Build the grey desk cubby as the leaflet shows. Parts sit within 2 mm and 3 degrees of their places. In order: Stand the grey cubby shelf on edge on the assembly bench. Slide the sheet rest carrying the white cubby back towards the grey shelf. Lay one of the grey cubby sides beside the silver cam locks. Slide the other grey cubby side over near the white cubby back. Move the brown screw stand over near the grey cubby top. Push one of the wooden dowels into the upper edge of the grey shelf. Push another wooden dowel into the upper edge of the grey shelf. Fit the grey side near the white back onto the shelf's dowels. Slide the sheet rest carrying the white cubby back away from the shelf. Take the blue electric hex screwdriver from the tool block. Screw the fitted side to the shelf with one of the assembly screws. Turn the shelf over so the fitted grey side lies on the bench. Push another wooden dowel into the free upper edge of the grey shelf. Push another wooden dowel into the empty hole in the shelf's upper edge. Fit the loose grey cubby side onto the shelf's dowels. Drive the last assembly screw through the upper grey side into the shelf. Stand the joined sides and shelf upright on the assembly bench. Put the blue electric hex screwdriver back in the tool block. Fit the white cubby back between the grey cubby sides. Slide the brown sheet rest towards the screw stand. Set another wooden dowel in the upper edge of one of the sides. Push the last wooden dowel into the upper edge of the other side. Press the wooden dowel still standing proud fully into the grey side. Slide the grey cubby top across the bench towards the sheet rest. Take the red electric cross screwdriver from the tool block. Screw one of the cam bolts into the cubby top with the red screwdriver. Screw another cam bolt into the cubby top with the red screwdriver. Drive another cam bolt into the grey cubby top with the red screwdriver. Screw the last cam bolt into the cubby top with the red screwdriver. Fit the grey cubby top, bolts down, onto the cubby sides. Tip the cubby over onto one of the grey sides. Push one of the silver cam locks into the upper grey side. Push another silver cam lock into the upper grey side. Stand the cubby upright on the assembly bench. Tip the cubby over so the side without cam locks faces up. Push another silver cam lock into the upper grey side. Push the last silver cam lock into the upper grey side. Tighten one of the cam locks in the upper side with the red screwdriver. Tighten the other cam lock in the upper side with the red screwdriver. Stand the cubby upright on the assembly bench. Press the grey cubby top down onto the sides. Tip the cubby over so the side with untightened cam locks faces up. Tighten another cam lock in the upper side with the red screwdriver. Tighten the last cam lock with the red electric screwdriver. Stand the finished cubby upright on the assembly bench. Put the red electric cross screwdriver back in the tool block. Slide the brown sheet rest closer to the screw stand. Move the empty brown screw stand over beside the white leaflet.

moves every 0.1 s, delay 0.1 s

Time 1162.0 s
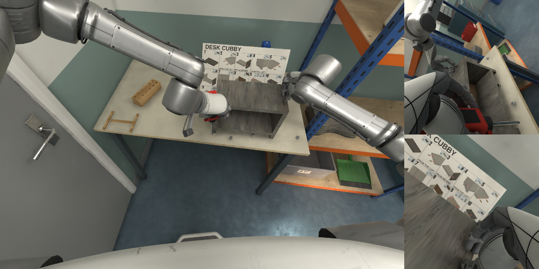C556 R586639391500600499512501599025t515530633i524571634m506572634r489577631e630596290 L509631359492588546402502479036t514476634i526424636m507425635r489426631e425529328 E495556

R485471481505493493500t498489500i500520500m500513501 L460476505501485501500t507449476
R475471471508489490500t500503501i500499501m500503501 L453473504501483501500t507449476
R472476467509487488500t501508501i500490501m500497500 L450473505501482501500t508449476
R473482468509487488500t501507501i500488501e505497493 L451474508500481502500t508449476
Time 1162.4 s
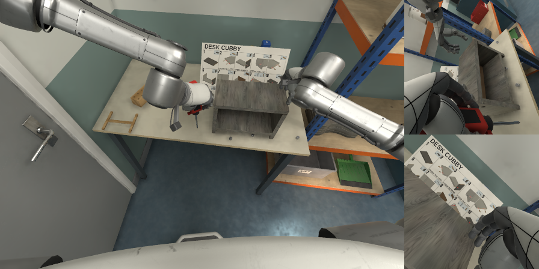C556 R580629383510599507501493600057t513514634i525591635m506585636r489582632e633593287 L492622361481588544409501459036t514476634i526424636m507425635r489426631e413522323 E495556

R477489471509487488500t501504500e505499492 L452476510500481502500t508449476
R482497473509487488500e504503489 L453475511500482502500t508449476
R486505474509487488500e504506486 L452475510500482502500t508449476i495530489
R489510474509487488500 L452473510500482502500t508449476
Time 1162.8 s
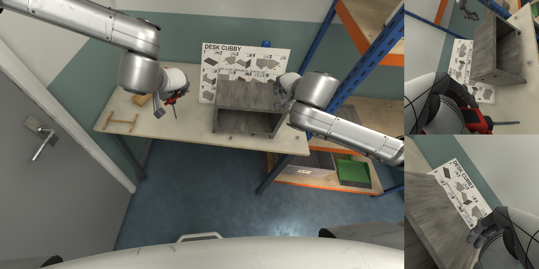C556 R572626372524594524480481596046t514520634i524582635m506582635r489582632e635594283 L472612365469588537422499437036t514476634i526424636m507425635r489426631e402514316 E495556

R493515474509487488500 L451474509500481502500t508450476m499514495
R495518475509487488500 L451474509501481502500t508450476
R496520476509488488500 L451474510501481502500t508450476
R497521477510488488500 L451475510500482502500t508450476
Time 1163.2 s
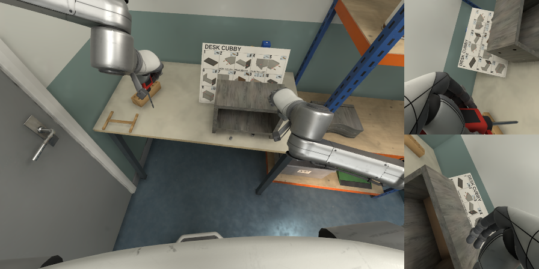C556 R570631363534585541459473587045t514520634i524582635m506582635r489582632e638596274 L452602369459587528442498419036t514476634i522423636m506425635r489427631e393507308 E495556

R497521477510487488500 L451474511500482502500t508450476e488487483
R498521477509487488500 L451474511500482502500t508450476e489488484
R498520477509488488500 L453474510500482502500t508450476e490490485
R499520479509488488500 L455475509500483502500t508450476
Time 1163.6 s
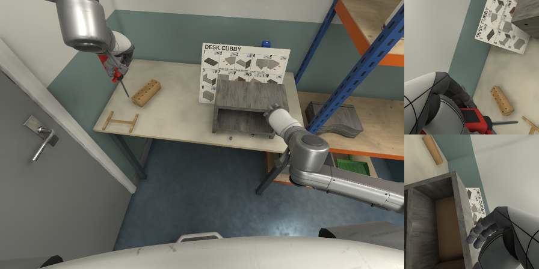C556 R569640355538571559440471574045t514520634i524582635m506582635r489582632e640599263 L432592373451586516464497407036t514476634i522423636m506425635r489427631e386501300 E495556

R500521484509487488500e504500483 L460478508501485502500t508450476
R504522490509487488500e504497487 L466482507501487502500t508450476
R507523496509487488500e503497492 L474486505500490502500t508450476
R510523502509487489500e502497496 L482489503500493501500t508450476m499514495
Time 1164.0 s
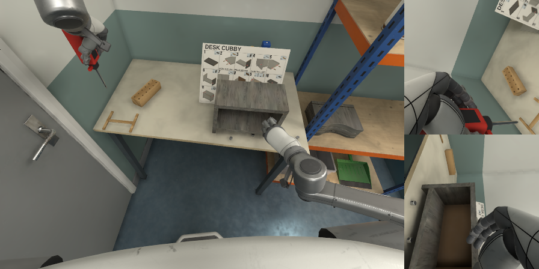C556 R570648350537556574423474558045t514520634i524582635m506582635r489582632e642600255 L416584376448585506484497401036t514476634i522423636m506425635r489427631e383499294 E495556

R512524507509487489500e502496501 L491494501t508450476
R514524510509487488500e501496507 Lt508450476
R514524511509487488500 Lt507450476
R514524511508486488500 Lt507450476
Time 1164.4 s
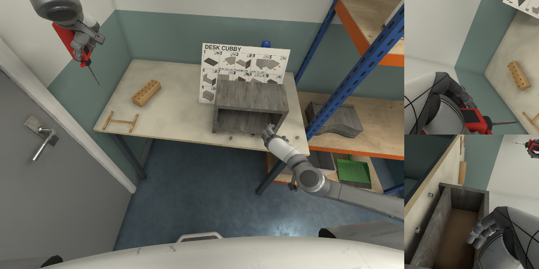C556 R575657354531539587410482540045t514520634i524582635m506582635r489582632e643598255 L412582377447585503488496401036t514476634i522423636m505425635r489427631e382498293 E495556

R514523511508486489500 L500498498t507450476
R514522511508487489500 L500498498t507450476
R512519510507489490500 Lt507450476i500531490
R509516508505491491500 Lt507450476
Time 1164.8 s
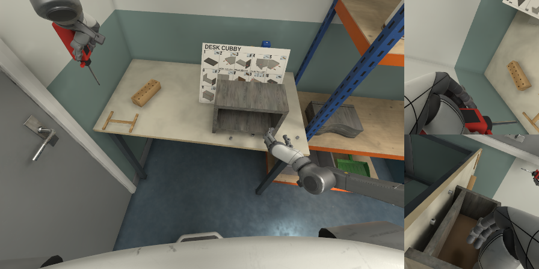C556 R580666359518523596402493520045t514520634i524582635m506582635r489582632e642596262 L412582376447585503488497401036t514476634i522423636m505425635r489427631e381498293 E495556

R507512505504493493500 Lt507450476
R505508503503495496500 Lt507450476
R502503501501497498500 Lt507450476
Lt507450476
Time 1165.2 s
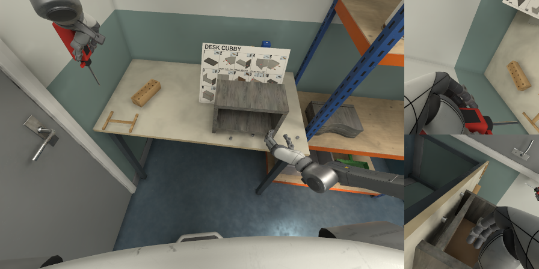C556 R583671361511516598401500511045t514520634i524582635m506582635r489582632e641595268 L412582376447585503488496401036t514476634i525423636m506425635r489426631e381498293 E495556

Lt507450476
Lt507450476
Lt507450476
Lt507450476
R500499498 L500499498t507450476
Lt507450476
Lt507450476
R500499499 L500498499t507450476
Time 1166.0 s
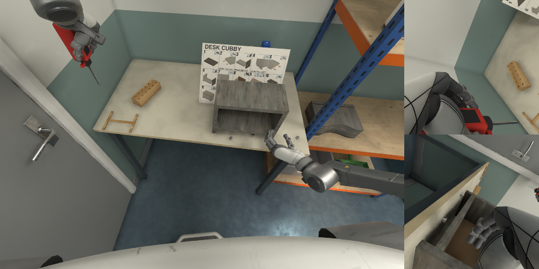C556 R583671361510517598401501510045t514520634i524582635m506582635r489582632e641595269 L412582376447585503488496401036t514476634i525423636m506425635r489426631e381498293 E495556

Lt507450476
R500498500 Lt507450476
R500496509501501500500 L500499498t507450476
R501494522503501500500 Lt507450476i497531489
R502495532503501500500 Lt507450476
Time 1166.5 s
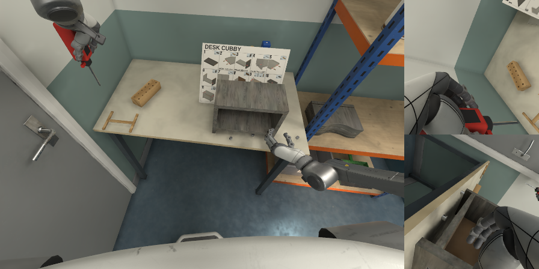C556 R583670364511516598401500511045t514520634i524582635m506582635r489582632e641595270 L413582376447585503488497401036t514476634i525423636m506425635r489426631e382498293 E495556

R503498535 Lt507450476
R503501532 Lt507450476
R502502526 Lt507450476
R502501519 Lt507450476
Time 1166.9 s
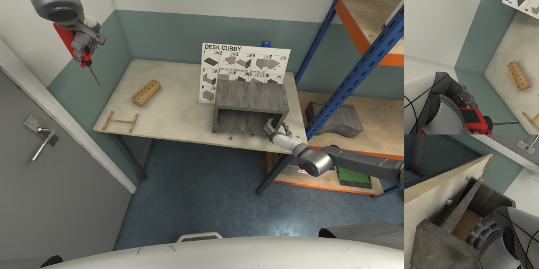C556 R584670378511513598401500512045t514520634i524582635m506582635r489582632e637596278 L413582376447585503488496401036t514476634i525423636m506425635r489426631e382498293 E495556

R502500514 Lt507450476
R501500508 Lt507450476
Lt507450476
Lt507450476
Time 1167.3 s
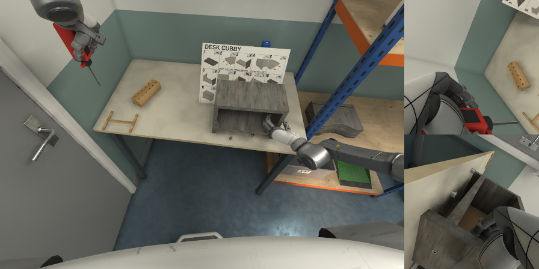C556 R585671383512514598401500512045t514520634i524582635m506582635r489582632e634597282 L413582376447585503488497401036t514476634i525423636m506425635r489426631e382498293 E495556

Lt507450476
Ri500499500m500499500r500499500 Lt507450476
Rt501503500i500496500m500496500r500495500 Lt507450476
Rt501504500i500495500m500495500r500494500 Lt507450476
Rt501504500i500495500m500495500r500494500 Lt507450476
Rt501504500i500495500m500495500r500494500 Lt507450476
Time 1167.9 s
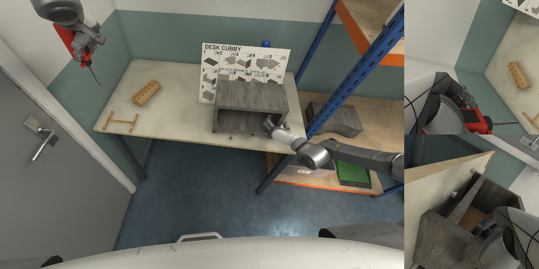C556 R585671383512514598401500512038t514523634i524577635m506578635r489577632e634597282 L413582376447585503488496401036t514476634i525423636m506425635r489426631e382498293 E495556

Rt501504500i500495500m500495500r500494500 Lt507450476
Rt501504500i500495500m500495500r500494500 Lt507450476
Rt501504500i500495500m500495500r500494500 Lt507450476
Rt501504500i500495500m500495500r500494500 Lt507450476
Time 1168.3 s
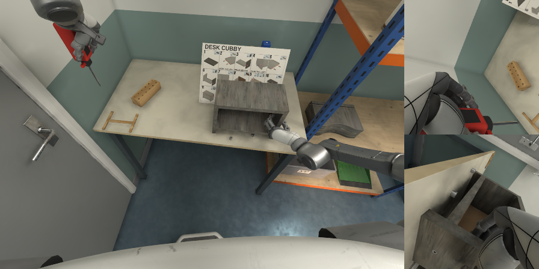C556 R585671383512514598401500512028t515527634i524571635m506572635r489570632e634597282 L413582376447585503488496401036t514476634i525423636m506425635r489426631e382498293 E495556

Rt501504500i500495500m500495500r500494500 Lt507450476
Rt501504500i500495500m500495500r500494500 Lt507450476
Rt501504500i500495500m500495500r500494500 Lt507450476
Rt501504500i500495500m500495500r500499499 Lt507450476
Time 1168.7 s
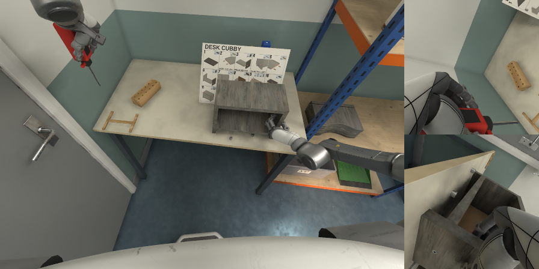C556 R585671383512514598401500512017t515532634i524565636m506566636r489563632e634597282 L413582376447585503488496401036t514476634i525423636m506425635r489426631e382498293 E495556

Rt500499500i500494500m500494500 Lt507450476
Rt500504499i500497499m500498499r500497499 Lt507450476
Rt503529490i498485494m500493496r500496499 Lt507450476
Rt507549474i496474486m500487492r500494498 Lt507450476m500513496
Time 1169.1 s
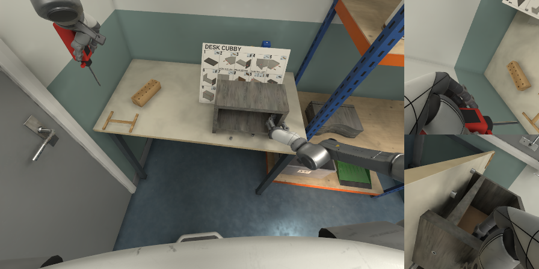C556 R585671383512514598401500512015t515531634i525562636m506563636r489562631e634597282 L413582376447585503488497401036t514476634i525423636m506425635r489426631e382498293 E495556

Rt509557463i495468481m499483490r500491496 Lt507450476
Rt509555463r500490496 Lt507450476
Rt509556463i495466480m499481490 Lt507450476
Rt509555463 Lt507450476
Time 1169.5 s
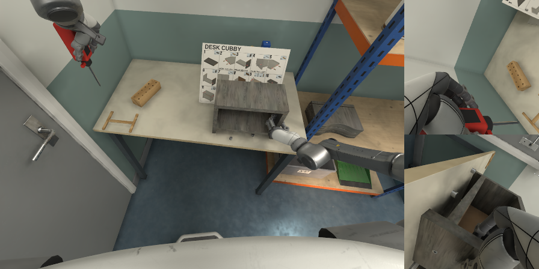C556 R585671383512514598401501512011t516535634i524562635m504562635r488562631e634597283 L413582376447585503488496401036t514476634i525423636m506424635r489426631e382498293 E495556

Rt509555463 Lt507450476
Rt509556463i495467481 Lt507450476
Rt509556463 Lt507450476
R496490500500500498500t509556463 Lt507450476
R490478500500500493500t508556463 Lt507450476
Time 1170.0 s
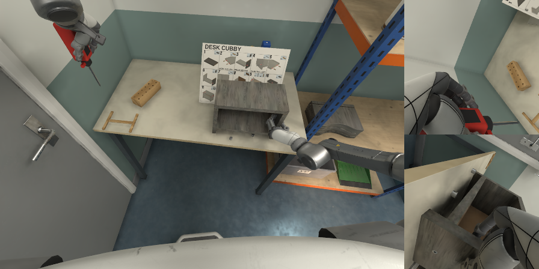C556 R585671383512514598401501512011t516534634i524561635m501562635r488561631e634597282 L413582376447585503488496401036t514476634i525423636m506424635r489426631e382498293 E495556

R485467502500500490500t508556463 Lt507450476
R482461501499500488500t508556463 Lt507450476
R481462500499500488500t508556463 Lt507450476
R480465500499500487500t508556463 Lt507450476
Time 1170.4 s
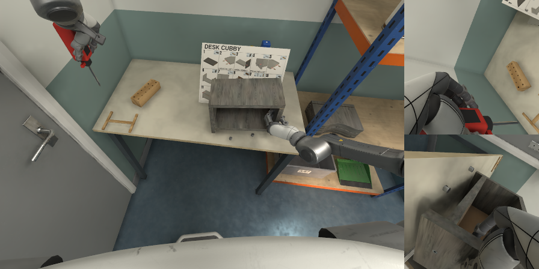C556 R580661384514514598402515512011t516534634i524561635m501561635r488561631e638592279 L413582376447585503488496401036t514476634i525423636m506424635r489426631e381498292 E495556

R482470501500500489500t508556463m504481490 Lt507450476m500514495
R484475500500500492500t508556463e491528481 Lt507450476
R484478500500500493500t507556463m502481490r501490496e494513496 Lt507450476
R482477500500499492500t507555463i494466480m498484492 Lt508450476
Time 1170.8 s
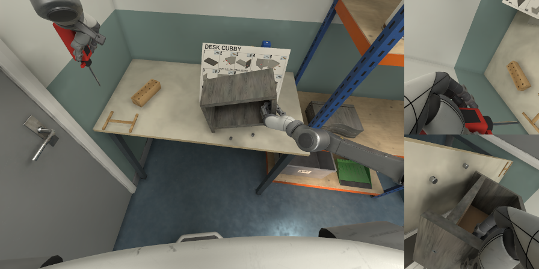C556 R574650385516514598406531511011t516534634i525561635m508562635r488562631e638598272 L413582376447585503488496401036t514476634i525423636m506425635r489426631e381498293 E495556

R479475502500500489500t507556463 Lt508450476
R477474502499501487500t507556463 Lt508450476
R476474502498501486500t507555464i494467481r500489495 Lt508450476
R475475502498500486500t508555464 Lt508450476
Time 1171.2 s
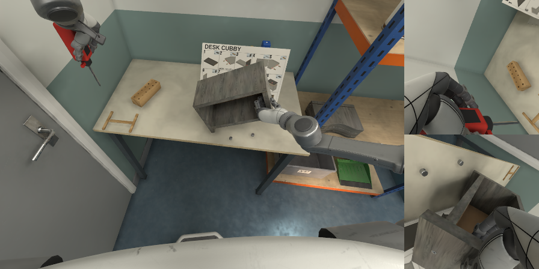C556 R566641386518512598411544511011t516534634i525561635m510562635r489562632e639586284 L413582376447585503488496401036t514476634i525423636m507424635r489426631e381498293 E495556

R474475502499500486500t508555464 Lt508450476
R473477502499500487500t508555464 Lt508450476
R471478502499501487500t508555463i494466480m496483491 Lt508450476
R471479502498501487500t508555463 Lt508450476
